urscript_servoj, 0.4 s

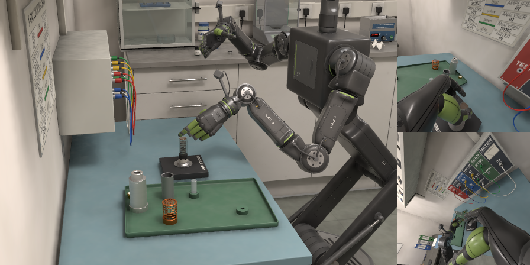R joints -4 65 33 133 114 -53 81, 354 -203 1145, -1 100 -6, 96 -1 -27, 96, tips 15 -12 123, 21 106 124, 4 106 125, -13 107 122, -28 104 102. L joints 28 13 -24 115 -10 -83 98, 582 136 939, 66 -46 -59, -57 -82 0, 17, tips 15 -24 124, 15 -69 126, 7 -43 74, -10 -41 66, -21 -39 60. Torso joints 364. Base. Camera 987 1615 1519, -27 -89 -36, -96 29 0
servoj([-0.0776, 1.1277, 0.5813, 2.3251, 1.9830, -0.9280, 1.4082]) # right
rq_move(0) # right
set_thumb([0.015, -0.012, 0.123]) # right
set_index([0.021, 0.106, 0.124]) # right
set_middle([0.004, 0.106, 0.125]) # right
set_ring([-0.013, 0.107, 0.122]) # right
set_little([-0.028, 0.104, 0.102]) # right
servoj([0.4893, 0.2192, -0.4262, 2.0084, -0.1758, -1.4495, 1.7187]) # left
rq_move(210) # left
set_thumb([0.015, -0.024, 0.124]) # left
set_index([0.015, -0.069, 0.126]) # left
set_middle([0.007, -0.043, 0.074]) # left
set_ring([-0.010, -0.041, 0.066]) # left
set_little([-0.021, -0.039, 0.060]) # left
set_torso([0.364])
set_base([0.000, 0.000, 0.0000])

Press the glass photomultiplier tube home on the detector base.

servoj([-0.0770, 1.1289, 0.5809, 2.3254, 1.9829, -0.9273, 1.4092]) # right
servoj([0.6242, 0.2282, -0.4894, 1.9462, -0.1135, -1.6467, 1.6599]) # left
rq_move(241) # left
set_thumb([0.015, -0.031, 0.124]) # left
set_index([0.016, -0.058, 0.126]) # left
set_middle([0.006, -0.044, 0.074]) # left
set_base([0.000, 0.000, -0.0001])
